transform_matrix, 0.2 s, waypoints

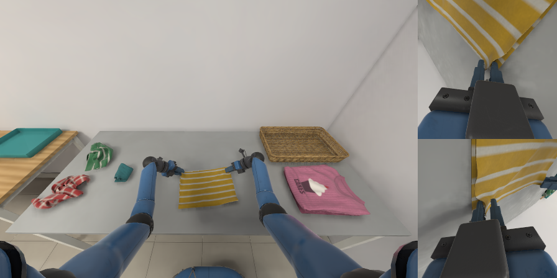R 658 -128 833, 19 64 -75, -41 74 53, 16. L 644 181 833, 27 -61 -75, -33 67 -66, 16. Base. Head 0 42. Camera 114 0 1601, 74 0 -67, 0 -100 0
right matrix: -0.892 -0.411 0.188 0.658 -0.207 0.742 0.638 -0.128 -0.401 0.530 -0.747 0.833; gripper: 0.016
left matrix: -0.907 -0.325 0.266 0.644 -0.420 0.675 -0.607 0.181 0.017 -0.662 -0.749 0.833; gripper: 0.016
base: 0.000 0.000 0.000
head: 0.000 0.734

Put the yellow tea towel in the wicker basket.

right matrix: -0.892 -0.412 0.187 0.659 -0.209 0.741 0.638 -0.141 -0.401 0.530 -0.747 0.837
left matrix: -0.908 -0.325 0.265 0.644 -0.419 0.675 -0.607 0.194 0.018 -0.662 -0.749 0.837
head: 0.000 0.736
